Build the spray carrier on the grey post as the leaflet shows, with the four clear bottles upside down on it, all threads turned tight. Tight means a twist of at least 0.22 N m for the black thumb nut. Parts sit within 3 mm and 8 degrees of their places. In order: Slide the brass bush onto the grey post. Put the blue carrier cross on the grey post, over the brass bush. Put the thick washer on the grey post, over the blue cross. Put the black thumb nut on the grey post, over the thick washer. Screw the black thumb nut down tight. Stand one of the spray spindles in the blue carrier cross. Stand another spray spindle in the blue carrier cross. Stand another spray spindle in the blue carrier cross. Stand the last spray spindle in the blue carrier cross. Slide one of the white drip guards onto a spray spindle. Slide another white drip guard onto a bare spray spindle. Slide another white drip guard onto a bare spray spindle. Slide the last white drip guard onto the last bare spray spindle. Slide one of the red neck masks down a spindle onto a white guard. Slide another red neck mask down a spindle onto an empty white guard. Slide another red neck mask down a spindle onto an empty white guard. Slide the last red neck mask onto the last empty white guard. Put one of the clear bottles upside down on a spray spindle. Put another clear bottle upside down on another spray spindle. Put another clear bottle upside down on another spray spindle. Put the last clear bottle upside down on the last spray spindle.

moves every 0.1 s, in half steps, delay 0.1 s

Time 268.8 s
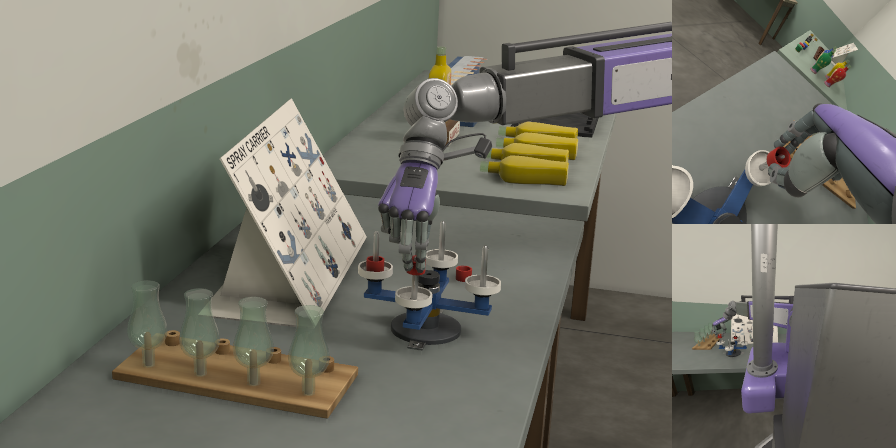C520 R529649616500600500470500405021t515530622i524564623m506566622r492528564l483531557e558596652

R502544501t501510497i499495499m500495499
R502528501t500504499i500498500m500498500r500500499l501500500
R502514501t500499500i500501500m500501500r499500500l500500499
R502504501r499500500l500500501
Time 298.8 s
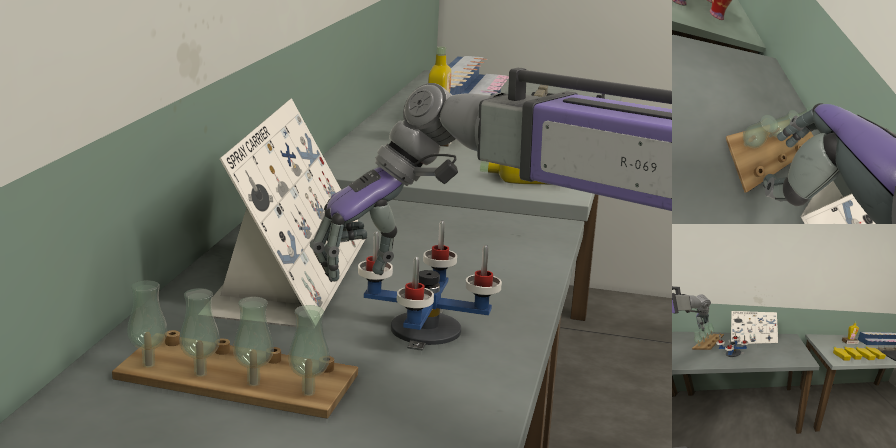C520 R502640585501600500405501470049t515516622i524580623m506580623r492531579l482532570e545589579

R433504446499486502500
R446504458499488502500
R469502475
hold
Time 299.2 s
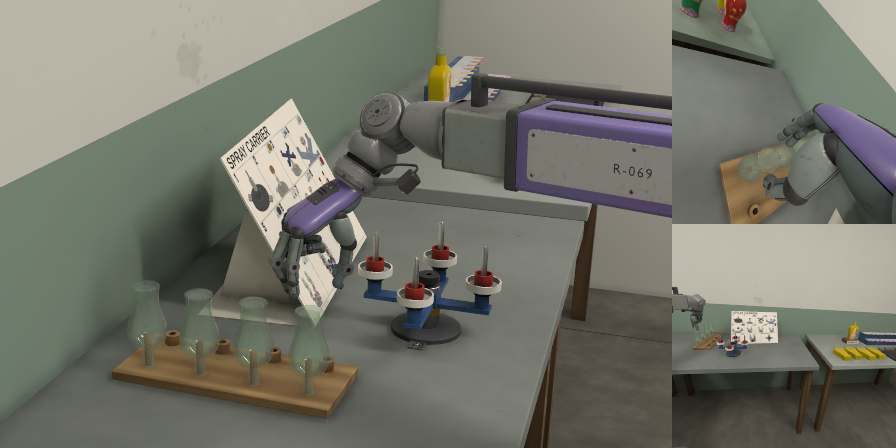C520 R491641576500600500408500462049t515516622i524580623m506580623r492531579l482532570e535590574

hold
R502498501
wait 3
R503498502
hold
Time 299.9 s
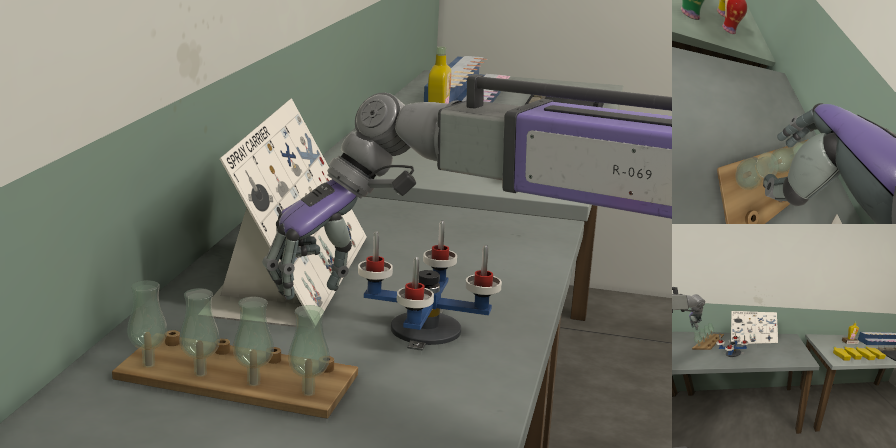C520 R490641576500600500408500462049t515516622i524580623m506580623r492531579l482532570e535590574

hold
hold
R500524497
R500548497
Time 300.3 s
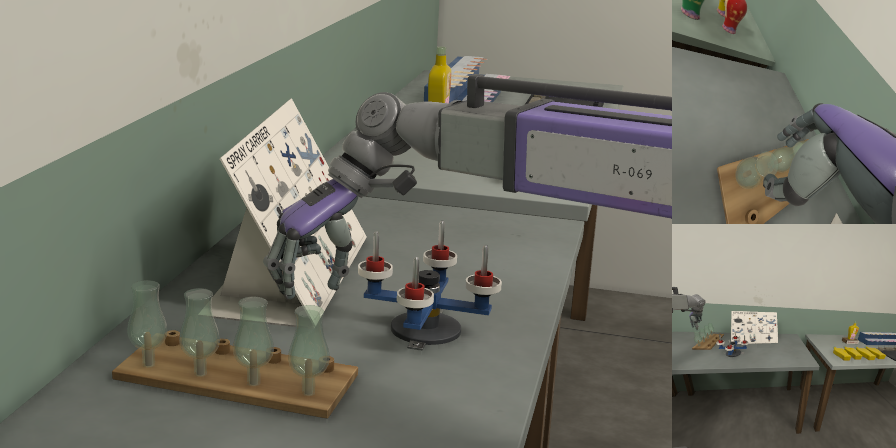C520 R491641576500600500408500462049t515515622i524580623m506580623r492531579l482532570e535590574

R500560497
R501550498t500501500i500498500m500498500
R501534498t500504500i500495500m500495500
R503520500
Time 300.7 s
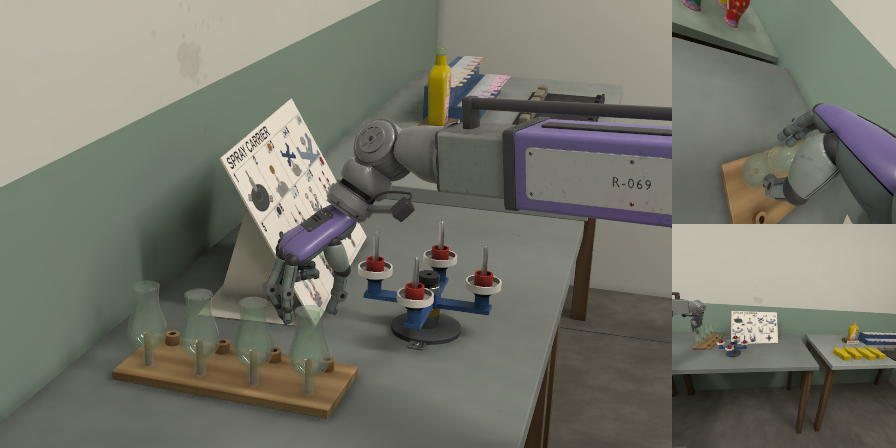C520 R490651575500600500408500462049t515516622i524580623m506580623r492531579l482532570e534598574

Ri500495500m500495500
R502502501i500495500m500495500
Ri500495500m500495500
Rt499502500i500495500m500495500
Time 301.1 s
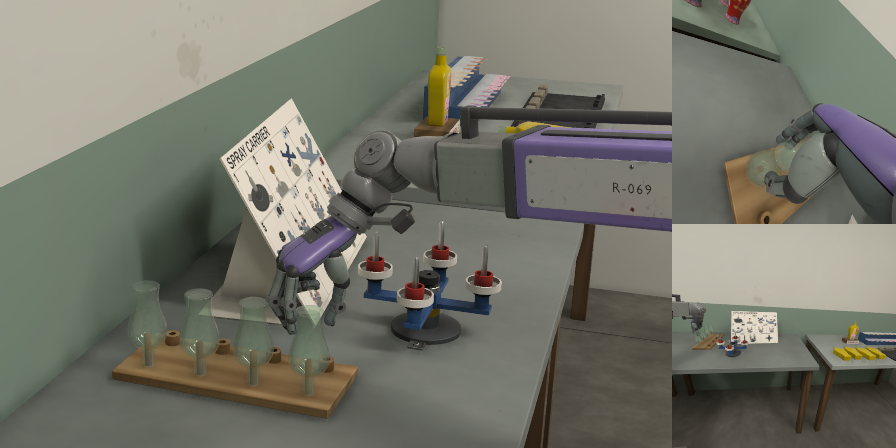C520 R490654575500600500408500462038t516519622i524572623m506573623r492531579l482532570e534600574

Rt499504500i500495500m500495500
Ri500495500m500495500
Rt500504500i500495500m500495500
Rt500499500i500495500m500501500
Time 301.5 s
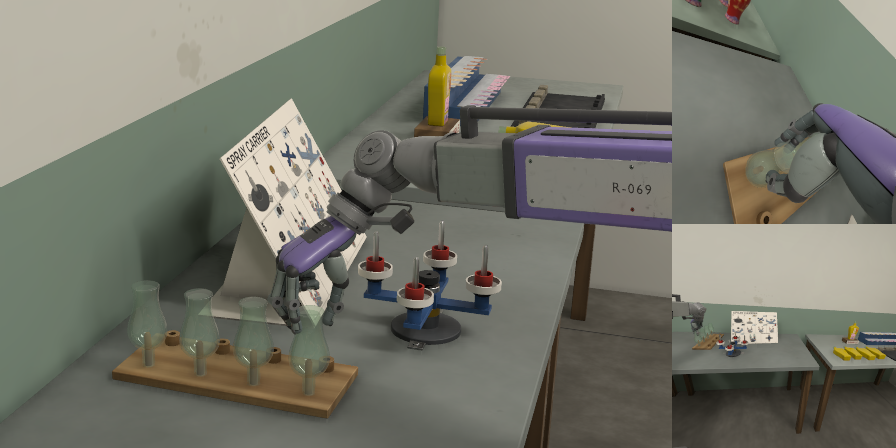C520 R490654575500600500408500462032t515521622i524567623m506568623r492531579l482532570e534600574

Rt500503499i499498499m500498499r500500499
Rt501511498i499496499m500495498r500499497l501500499
Rt502515497i499495499m500493498r500499496l501499496
Rt502512498i499496499m500495499r500499496l502499496
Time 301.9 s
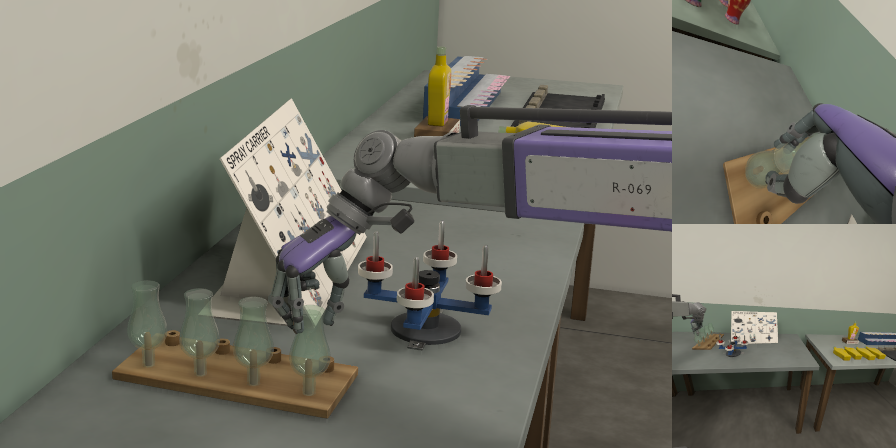C520 R490654575500600500408500462031t514521622i524565623m507567623r492531578l482532570e534600574

Rt501513497i499495499m499494498r500499496l502499496
R501492498t501512497r500499496l502500496
R501482498r500499496l501499496
R503466500r500499496l501499496
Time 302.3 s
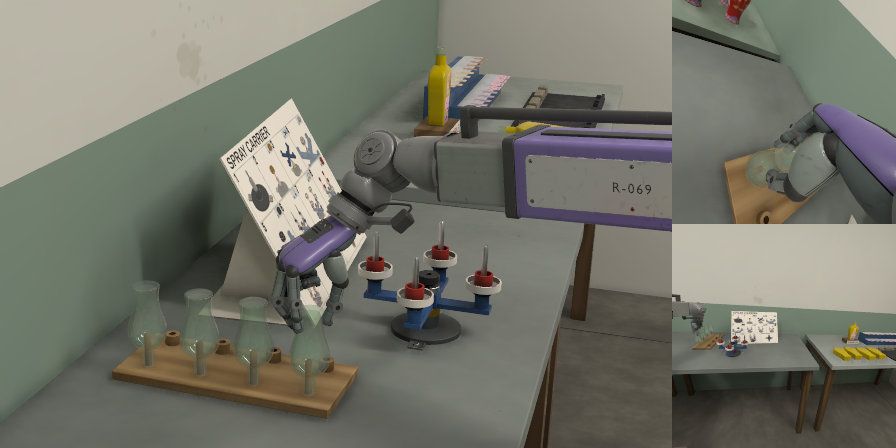C520 R490654575500600500408500462029t515522622i524565623m506567623r492530574l484531565e534600574

R502448501r500499496l500499496
R502428504t501513497i499494499m500493498r500499496
R504408508t501514496i499493498m500492497r500499496l500500498
R510406530501506498500t501516496i499492498r500499496l500501498
